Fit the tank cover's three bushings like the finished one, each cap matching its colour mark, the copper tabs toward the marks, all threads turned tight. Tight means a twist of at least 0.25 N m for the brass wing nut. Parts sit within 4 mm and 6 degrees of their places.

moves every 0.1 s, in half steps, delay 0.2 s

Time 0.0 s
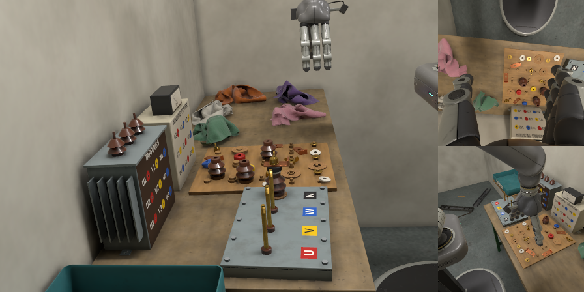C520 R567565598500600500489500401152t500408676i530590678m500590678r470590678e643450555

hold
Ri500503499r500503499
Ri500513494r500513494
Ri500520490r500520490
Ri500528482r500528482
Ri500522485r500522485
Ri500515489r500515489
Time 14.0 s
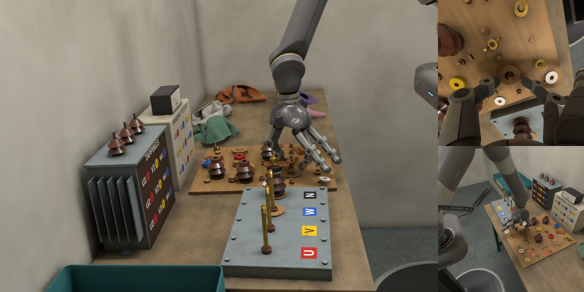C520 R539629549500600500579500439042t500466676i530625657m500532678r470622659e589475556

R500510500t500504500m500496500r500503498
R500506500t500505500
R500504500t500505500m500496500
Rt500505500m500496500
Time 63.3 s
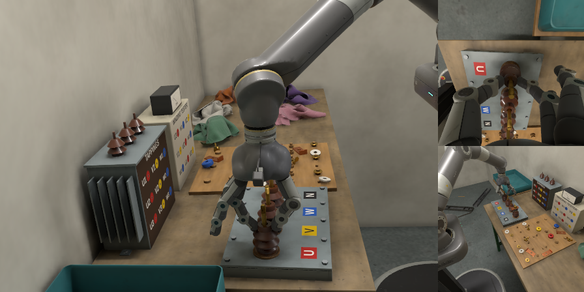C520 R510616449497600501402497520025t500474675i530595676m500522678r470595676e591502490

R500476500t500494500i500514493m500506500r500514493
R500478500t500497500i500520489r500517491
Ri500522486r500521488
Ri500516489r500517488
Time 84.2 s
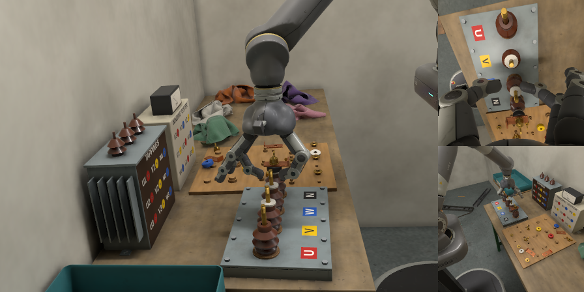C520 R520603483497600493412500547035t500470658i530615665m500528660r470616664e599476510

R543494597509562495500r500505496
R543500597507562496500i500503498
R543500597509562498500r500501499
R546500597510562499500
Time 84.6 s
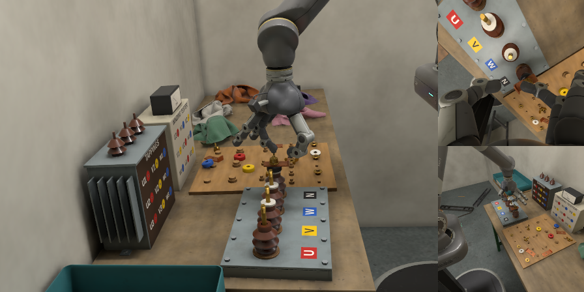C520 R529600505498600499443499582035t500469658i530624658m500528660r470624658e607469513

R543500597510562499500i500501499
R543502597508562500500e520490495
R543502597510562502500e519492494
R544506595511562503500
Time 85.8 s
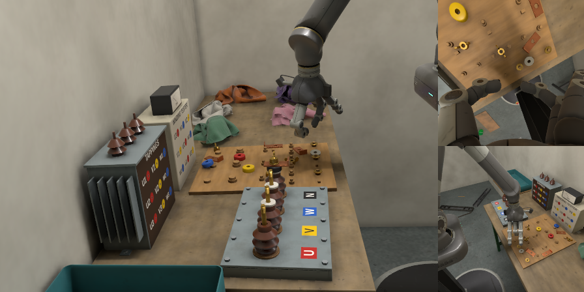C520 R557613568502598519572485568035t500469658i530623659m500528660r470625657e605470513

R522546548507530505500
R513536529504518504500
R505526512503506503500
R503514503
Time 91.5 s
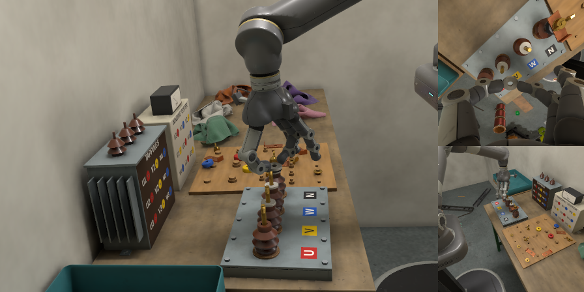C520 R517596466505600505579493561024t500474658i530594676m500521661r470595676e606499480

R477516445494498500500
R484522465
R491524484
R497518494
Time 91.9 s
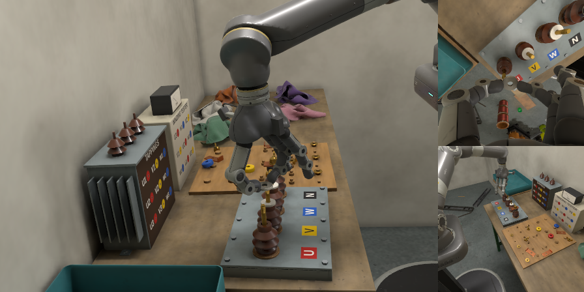C520 R511598451505600502578494562024t500474658i530594676m500521661r470595676e599508479

R497510500
R499502501499500501500
R500500503
hold
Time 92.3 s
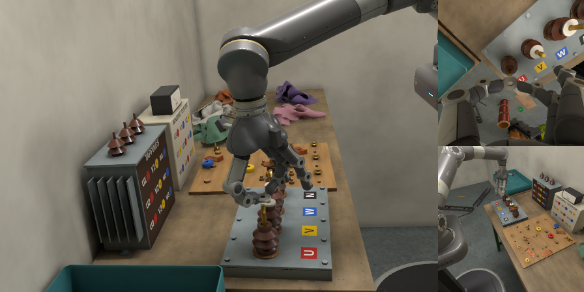C520 R511602449505600502578495563024t500474658i530594676m500521661r470595676e598510478

hold
R500502500
R501506501501500499500
R500510503
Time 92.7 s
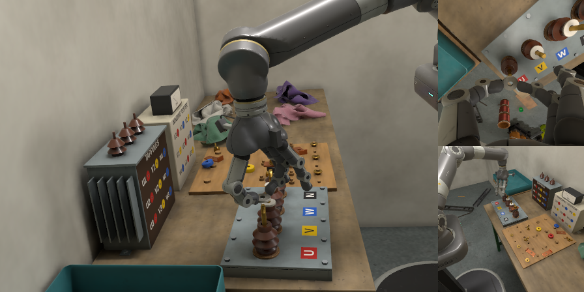C520 R511602449505600501578495563024t500474658i530594676m500521661r470595676e599510478

R499514501
R500520500
R500526500
R500534500
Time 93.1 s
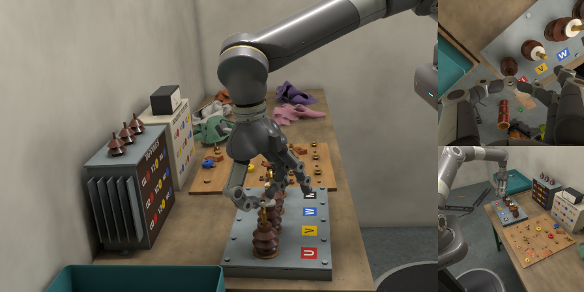C520 R511605450506600502578494563024t500474658i530594676m500521661r470595676e598512478

R500542500
R501536501
R500526500
R500516500
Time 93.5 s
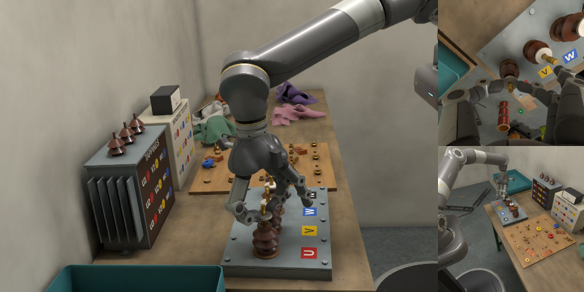C520 R511614450506600502578494563024t500474658i530594676m500521661r470595676e597515477

R500510500
hold
R501500501
hold
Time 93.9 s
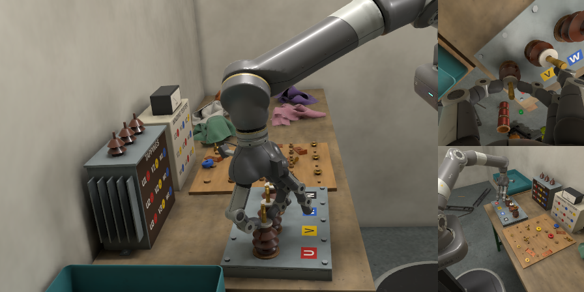C520 R511616449505600502578495563024t500474658i530594676m500521661r470595676e596517477

hold
Rt500503499m500495498
R500498500t500500499m500499500
Rt500498500m500502500
R500496500t500497500m500503500
R499490501t500496500i500502499m500506500r500502499
R499484501t500498500i500515492r500515492
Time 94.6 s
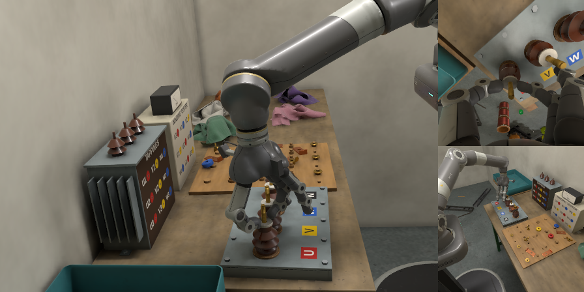C520 R511616449505600502578495563026t500473658i530594676m500522661r470595676e597516477

R501474501i500520489r500520489
R501468501i500517490m500501499r500520488
R500474500i500514490r500516489
R500482500i500512491r500511491
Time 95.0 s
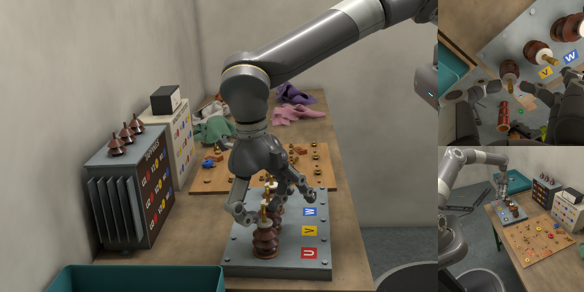C520 R511610450505600502578495563033t500471658i530612667m500527661r470613666e597514477

R500492500
Ri500506495
Rr500502498
hold
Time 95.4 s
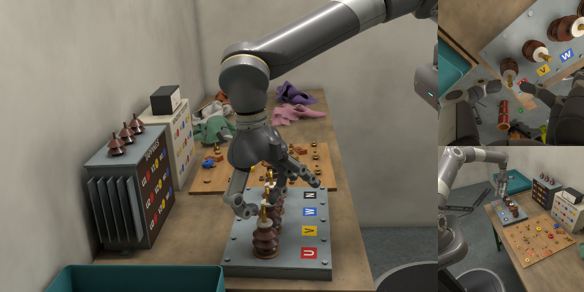C520 R511608449505600502578495563033t500471658i530624658m500527660r470624658e598513478

hold
Rt500493507m500507507
Rt500476518m500527518
Rt500455520m500549519
Rt500446511m500554510
Rt500462503
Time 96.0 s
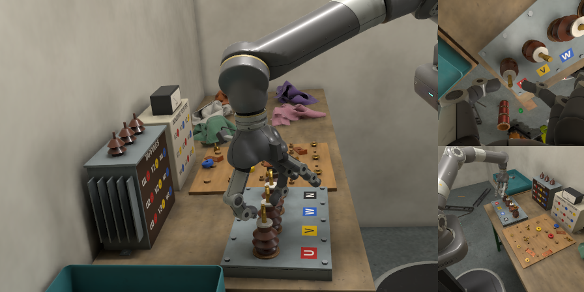C520 R511608450505600502578495563061t500458670i530624657m500543673r470624657e597513478

Rt500478498m500519498
Rt500489497
Rt500494498
R500496503500498500500t500501499m500496500
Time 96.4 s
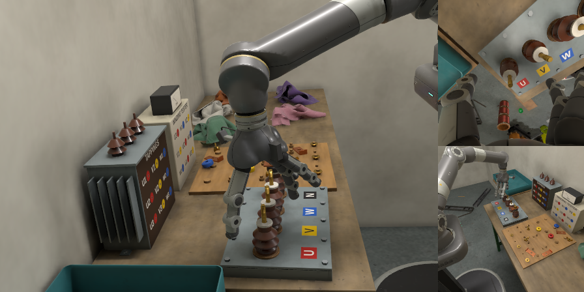C520 R511608450505600502578495563152t500412677i530624657m500590678r470624657e597513478

R500488506500492500500t500510500m500487500
R498476513499482501500t500511499
R495462524497464503500t500510499m500490499
R492452532497448503500t500508499m500490499
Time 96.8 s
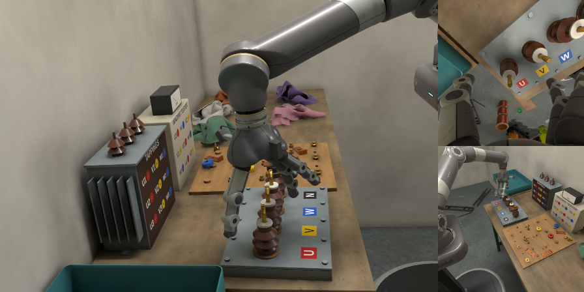C520 R511606450505600502575495566143t500415677i530624657m500582679r470624657e598510479

R491464538497442503500t500507500m500489500
R493482539498440504500t500506500m500489500
R491494541498438504500t500507500m500488500
R491498541500438503500t500507500m500489500
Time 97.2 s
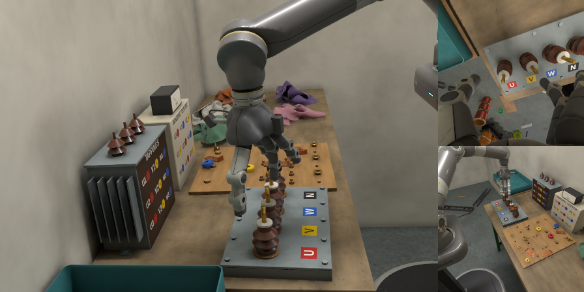C520 R509598458502600501543498590121t500425676i530624657m500569678r470624657e598500484

R491500544501438504500t500508500m500489500
R491500544501438504500t500508500m500488500
R490498545501438504500t500509500m500488500
R490500545501438504500t500509500m500488500
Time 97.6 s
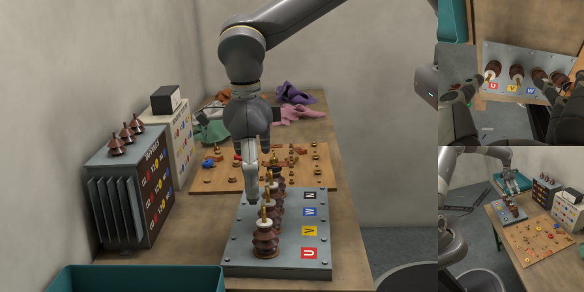C520 R507598467498600501495499600100t500433676i530624657m500556678r470624657e597493491

R490500548501440504500t500509500m500488500
R490498548501440504500t500509500m500488500
R490498548504438504500t500509500m500495500
R489500551504438504500t500509500m500495500
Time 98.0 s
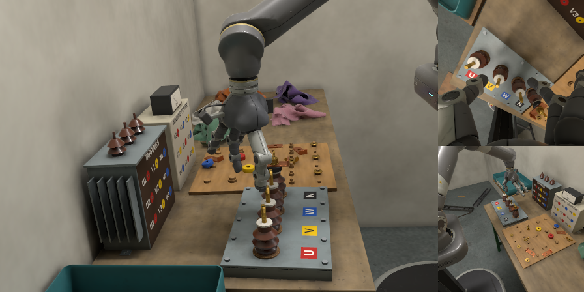C520 R504598477495600500449497586076t500442676i530624657m500542678r470624657e595488499

R489500551504438504500t500511500m500496500
R489498553505438506500t500512500
R488498555505438506500t500512500e494482535
R486500556507440505500t500501499m500497499
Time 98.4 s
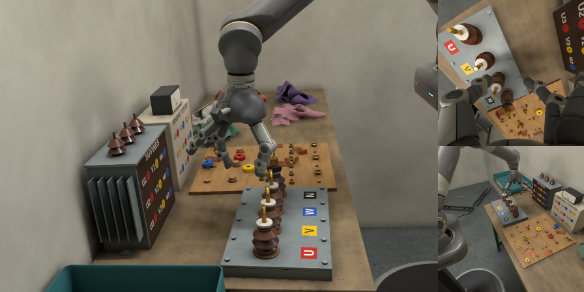C520 R501598488491600500415492552059t500452676i530624657m500535678r470624657e593483508

R486500559507440505500t500503499i500497503m500492498r500497503
R486500562507438505500i500501500m500499500r500501500
R486500565508438506500t500505500i500499501m500497500r500499501
R485498566508440506500t500503500i500501499m500504501r500501499
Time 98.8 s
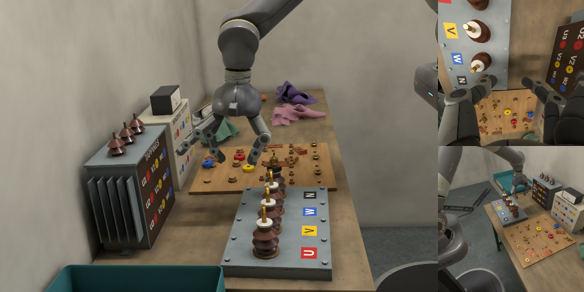C520 R498598501487599499401487506048t500459676i530624658m500530677r470624658e591479518

R484500569510440505500t500501500m500502500
R484500572510440505500t500503500i500504497m500503500r500503497
R484500574510442505500m500502500
R483498576510444505500i500502498
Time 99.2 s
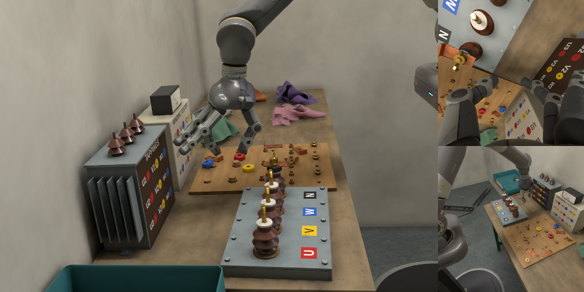C520 R495598516483599499410484459047t500462676i530622659m500532678r470622659e589477530

R483500576510446505500r500504496
R483500576508452506500
R483500576508456506500
R483500576508460503500
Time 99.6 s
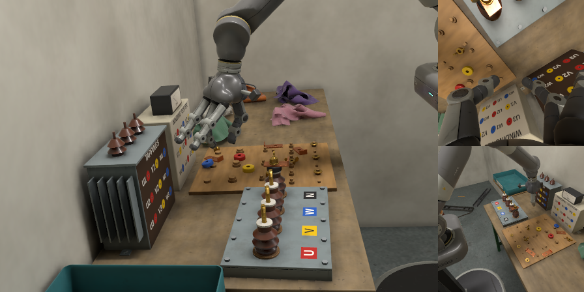C520 R491598533480598498437486424046t500464676i530625657m500533678r470622659e587477542

R483502576508464503500
R481504577508466503500
R483512576507470505500
R483522576506476503500
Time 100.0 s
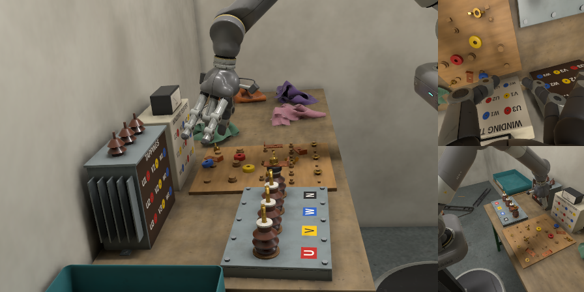C520 R487598550478597498463490407046t500464676i530625657m500533678r470622659e585478554

R483532576504480502500
R483540570504482502500
R486548565503486503500
R488550552503492503500
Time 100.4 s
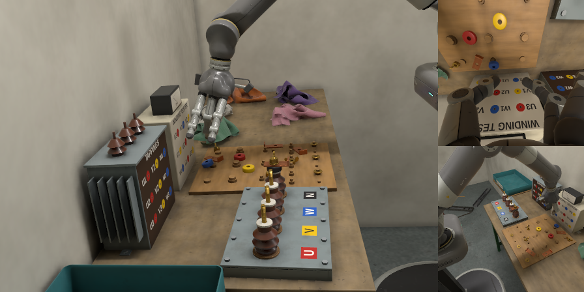C520 R482604567476597498482493402046t500464676i530625657m500533678r470622659e581485565

R491550541501496501500
R495546527501496501500
R498536515
R497524506
